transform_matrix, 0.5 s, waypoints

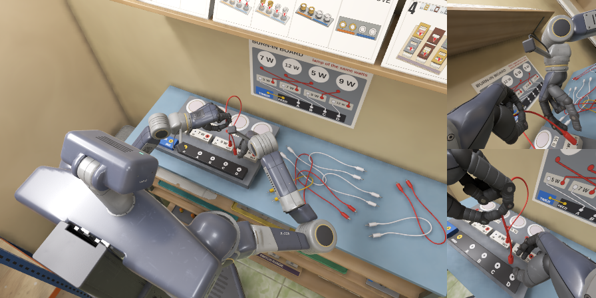R 464 -74 146, -24 39 -89, 96 20 -17, 23, tips 15 28 124, 24 66 125, 6 66 125, -10 40 66, -21 39 60. L 491 -13 240, 48 -47 -74, -53 52 -67, 0, tips 18 -39 107, 19 -52 108, 6 -45 63, -10 -43 56, -22 -41 51. Base. Camera -111 -432 1202, 44 33 -83, 48 -87 -9
right matrix: -0.114 0.964 -0.242 0.464 0.899 0.204 0.389 -0.074 0.424 -0.173 -0.889 0.146; gripper: 0.023; thumb: 0.015 0.028 0.124; index: 0.024 0.066 0.125; middle: 0.006 0.066 0.125; ring: -0.010 0.040 0.066; little: -0.021 0.039 0.060
left matrix: -0.703 -0.528 0.476 0.491 -0.711 0.520 -0.473 -0.013 0.002 -0.671 -0.741 0.240; gripper: 0.000; thumb: 0.018 -0.039 0.107; index: 0.019 -0.052 0.108; middle: 0.006 -0.045 0.063; ring: -0.010 -0.043 0.056; little: -0.022 -0.041 0.051
base: 0.000 0.000 0.000

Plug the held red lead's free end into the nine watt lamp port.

right matrix: -0.117 0.965 -0.234 0.461 0.903 0.201 0.378 -0.053 0.412 -0.167 -0.896 0.145; gripper: 0.015; thumb: 0.015 0.035 0.123; index: 0.024 0.062 0.124; middle: 0.006 0.062 0.124; ring: -0.010 0.040 0.064; little: -0.021 0.039 0.058
left thumb: 0.019 -0.047 0.102; index: 0.021 -0.045 0.103; little: -0.021 -0.041 0.051
